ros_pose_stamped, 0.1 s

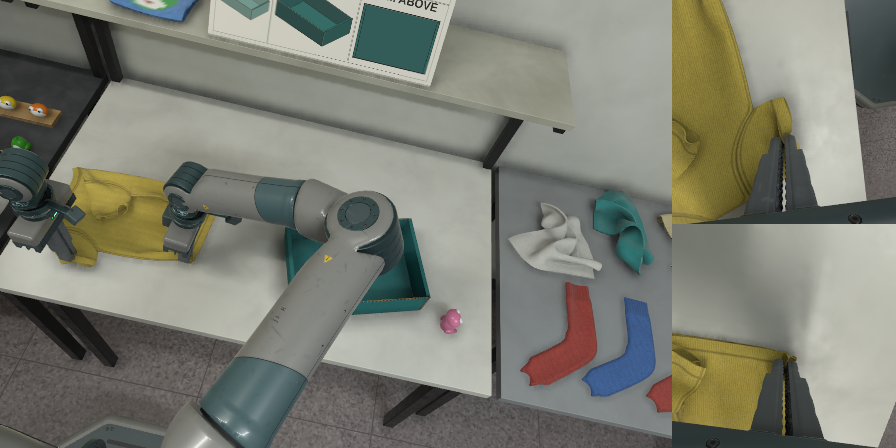R 548 -66 777, -3 14 -99, -100 2 3, 4. L 487 162 782, -3 0 -100, -100 2 3, 4. Base. Camera 96 -346 1745, 54 -2 -84, 19 -97 14
right_pose: {position: {x: 0.5485, y: -0.0663, z: 0.7771}, orientation: {x: -0.699, y: 0.712, z: 0.060, w: 0.040}}
right_gripper: {position: 0.0041}
left_pose: {position: {x: 0.4868, y: 0.1622, z: 0.7823}, orientation: {x: 0.700, y: -0.714, z: -0.009, w: 0.011}}
left_gripper: {position: 0.0044}
base: {forward: 0.0000, left: 0.0000, turn_left: 0.000}

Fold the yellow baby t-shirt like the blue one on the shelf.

right_pose: {position: {x: 0.5513, y: -0.0659, z: 0.7803}, orientation: {x: -0.697, y: 0.712, z: 0.076, w: 0.025}}
right_gripper: {position: 0.0053}
left_pose: {position: {x: 0.4939, y: 0.1618, z: 0.7963}, orientation: {x: 0.700, y: -0.714, z: -0.025, w: 0.022}}
left_gripper: {position: 0.0056}
base: {forward: 0.0000, left: 0.0000, turn_left: 0.001}
